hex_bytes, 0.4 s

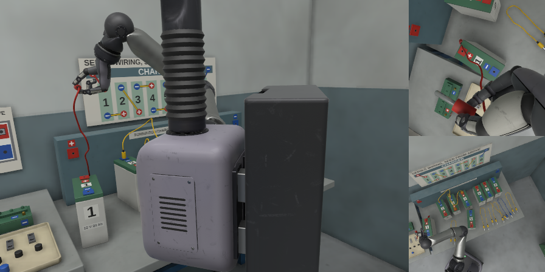R -339 32 785, -94 33 3, 32 91 27, 5, tips 15 26 104, 13 49 105, 5 38 53, -8 36 46. Base. Camera 503, -1 22 97, 100 4 0

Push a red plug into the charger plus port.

800800800800800800FFF800800800800800800800800800800800800800800800
